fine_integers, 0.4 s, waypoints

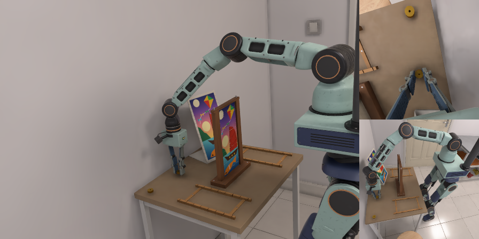R 632 105 30, 0 0 -100, 100 1 0, 23. Base. Camera -257 1105 703, 61 -72 -32, -78 -61 -12
63172,10544,3006,-22103,-22306,-23,2321,0,0,0

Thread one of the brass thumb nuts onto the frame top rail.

62039,9486,11029,-19922,-24328,-99,23,-2,0,0
